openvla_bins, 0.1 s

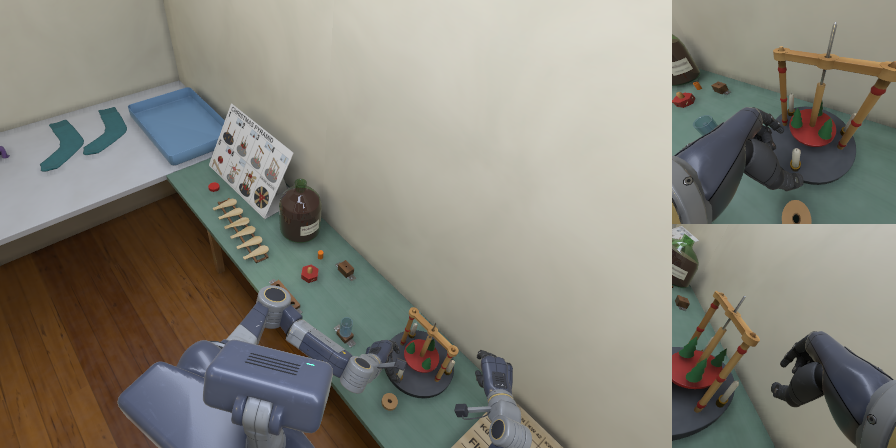R 388 382 1196, 1 14 99, 14 -98 14, 16, tips 15 25 124, 15 68 125, 7 43 74, -10 40 66, -22 39 59. L 178 409 1287, 50 61 62, -8 74 -66, 49, tips 15 -2 125, 15 -90 126, 6 -43 74, -10 -40 66, -21 -39 60. Base. Camera 1304, 6 -68 -73

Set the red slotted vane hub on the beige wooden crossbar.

128 128 128 128 128 128 41 128 128 128 128 128 128 128 128 128 128 128 128 128 128 128 118 117 130 128 125 125 132 128 128 128 128 128 128 128 128 128 128 128 128 128 128 128 128 128 128
